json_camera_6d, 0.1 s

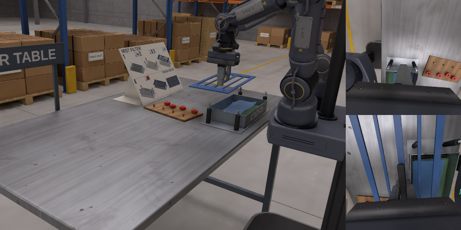R 256 -185 1591, -5 94 33, 86 20 -46, 14. L 184 -126 1254, -5 94 33, -84 -22 49, 0. Base. Camera 491, 5 -94 -33
{"right": {"position": [0.256, -0.185, 1.591], "rotation": [0.500, -0.268, 0.824, 0.865, 0.205, -0.458], "gripper": 0.014}, "left": {"position": [0.184, -0.126, 1.254], "rotation": [-0.533, 0.255, -0.807, -0.845, -0.219, 0.489], "gripper": 0.000}, "base": [0.000, 0.000, 0.000]}

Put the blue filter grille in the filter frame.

{"right": {"position": [0.267, -0.176, 1.566], "rotation": [0.507, -0.261, 0.821, 0.861, 0.202, -0.467], "gripper": 0.007}, "left": {"position": [0.184, -0.126, 1.254], "rotation": [-0.533, 0.255, -0.807, -0.844, -0.219, 0.489], "gripper": 0.000}, "base": [0.000, 0.000, 0.000]}
